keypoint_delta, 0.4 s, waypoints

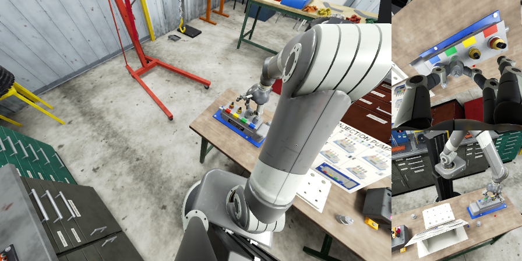R 328 625 491, 0 100 0, -32 0 95, 24, tips 0 -25 175, 30 99 175, 0 22 177, -30 97 176. Base. Camera 820, 0 87 49, 100 0 0

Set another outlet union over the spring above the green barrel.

R500502499496500514505499486t500526489i500500500m500462481r500500500 B500500500
